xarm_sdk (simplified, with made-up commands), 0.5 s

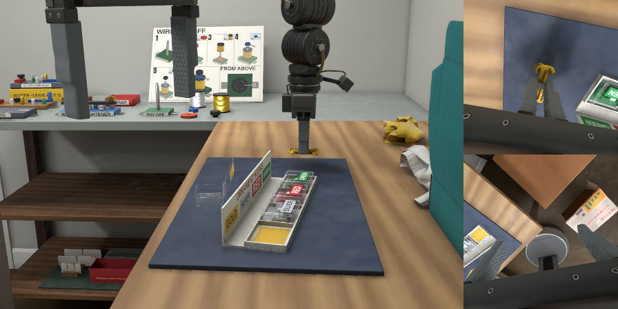R 628 -81 1067, 0 0 -100, 0 -100 0, 110. L 414 536 850, 0 0 -100, 51 -86 0, 11. Camera 987 -378 1138, -62 74 -27, 77 64 -2
right.set_servo_cartesian([628.0, -80.7, 1067.3, 180.0, 0.0, 0.0])
right.set_gripper_position(850)
left.set_servo_cartesian([414.1, 536.0, 849.9, 179.9, 0.1, 30.4])
left.set_gripper_position(86)

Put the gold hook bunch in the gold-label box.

right.set_servo_cartesian([627.4, -80.9, 1067.7, 180.0, 0.0, 0.0])
left.set_servo_cartesian([405.9, 442.2, 905.8, 179.9, -0.2, 2.9])
left.set_gripper_position(64)
